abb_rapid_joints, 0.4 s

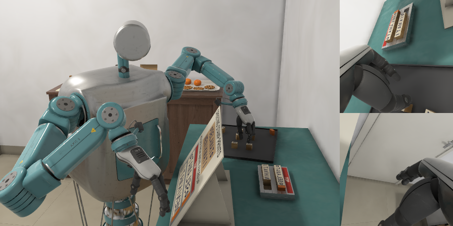R joints 66 51 -35 132 55 -107 55, 468 -239 176, 0 0 -100, 100 0 0, 96, tips 15 -12 123, 21 106 124, 4 106 125. L joints 78 126 -89 132 99 -33 -18, 295 454 69, 0 0 -100, -96 29 0, 18, tips 15 -24 124, 15 -70 125, 6 -43 74. Torso joints 261. Base. Camera 1032 -710 650, -68 66 -32, 71 71 -3
T_ROB_R: MoveAbsJ [65.7,50.5,-34.9,131.5,55.2,-106.6,55.0], vmax, fine, tool0;
T_ROB_R: g_MoveTo 96.0;
T_ROB_R: Set_thumb [15.0,-12.0,123.1];
T_ROB_R: Set_index [21.2,105.6,124.3];
T_ROB_R: Set_middle [4.0,106.3,125.3];
T_ROB_L: MoveAbsJ [77.8,125.5,-89.4,132.1,99.1,-32.7,-17.6], vmax, fine, tool0;
T_ROB_L: g_MoveTo 17.8;
T_ROB_L: Set_thumb [15.3,-23.8,124.3];
T_ROB_L: Set_index [15.5,-69.9,125.1];
T_ROB_L: Set_middle [6.4,-43.3,73.9];
Set_torso [260.7];
Set_base [0.0,0.0,0.0];

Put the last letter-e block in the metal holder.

T_ROB_R: MoveAbsJ [65.8,50.5,-34.9,131.5,55.2,-106.7,55.0], vmax, fine, tool0;
T_ROB_L: MoveAbsJ [79.7,139.2,-95.8,139.1,67.9,-31.5,27.4], vmax, fine, tool0;
T_ROB_L: g_MoveTo 17.7;
T_ROB_L: Set_thumb [15.6,-23.5,124.3];
T_ROB_L: Set_index [15.4,-69.7,125.0];
T_ROB_L: Set_middle [6.3,-43.4,74.2];
